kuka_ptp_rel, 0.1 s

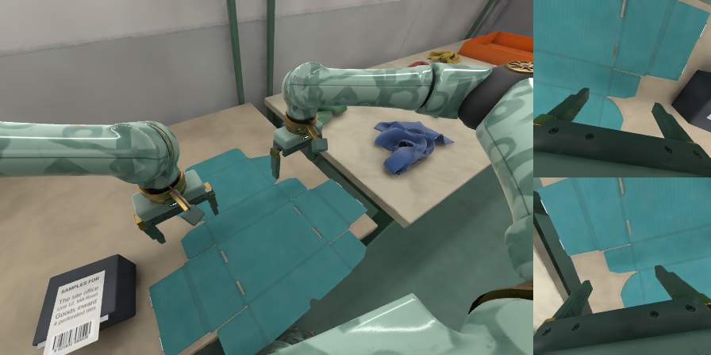R joints 104 45 -97 104 122 -102 75, 505 -209 904, 0 0 -100, -27 96 0, 110. L joints 114 25 -110 116 120 -86 129, 420 76 896, 0 0 -100, -27 96 0, 110. Torso joints 254. Base. Head -18 50. Camera 176 -24 1285, 62 -20 -76, -31 -95 0

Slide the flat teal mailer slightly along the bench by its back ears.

R: PTP_REL {A1 0.17, A2 0.06, A3 0.02, A4 0.26, A5 0.03, A6 -0.05, A7 0.22}
L: PTP_REL {A1 0.76, A2 -0.15, A3 -0.60, A4 0.22, A5 0.04, A6 0.75, A7 -0.18}
SET_torso({t1 -2.1})
